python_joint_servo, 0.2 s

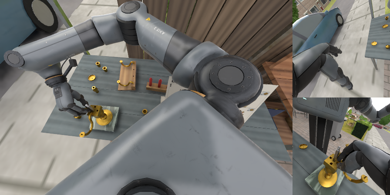R joints 89 23 -81 80 142 -90 -75, 384 78 172, -30 -21 -93, -85 49 17, 2, tips 17 38 123, 24 58 125, 6 55 124, -14 43 56. L joints -32 72 75 125 95 -97 13, 345 498 409, 0 0 -100, -100 0 0, 96, tips 17 13 122, 29 -106 123, 6 -107 125, -18 -107 121. Torso joints 598. Base. Head -39 64. Camera 97 -39 592, 34 -27 -90, -63 -78 0
right.servo_j([1.548, 0.406, -1.405, 1.404, 2.471, -1.569, -1.301])
right.gripper.move(0.002)
right.move_thumb(0.017, 0.038, 0.123)
right.move_index(0.024, 0.058, 0.125)
right.move_middle(0.006, 0.055, 0.124)
right.move_ring(-0.014, 0.043, 0.056)
left.servo_j([-0.567, 1.250, 1.310, 2.186, 1.661, -1.689, 0.223])
left.gripper.move(0.096)
left.move_thumb(0.017, 0.013, 0.122)
left.move_index(0.029, -0.106, 0.123)
left.move_middle(0.006, -0.107, 0.125)
left.move_ring(-0.018, -0.107, 0.121)
torso.move(0.598)
base.move(0.000, 0.000, 0.000)
head.move(-0.678, 1.119)

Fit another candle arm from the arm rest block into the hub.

right.servo_j([1.546, 0.413, -1.405, 1.413, 2.469, -1.568, -1.300])
right.gripper.move(0.000)
right.move_thumb(0.017, 0.037, 0.123)
right.move_index(0.024, 0.059, 0.125)
right.move_middle(0.006, 0.056, 0.124)
right.move_ring(-0.013, 0.043, 0.056)
left.servo_j([-0.566, 1.253, 1.309, 2.184, 1.662, -1.689, 0.224])
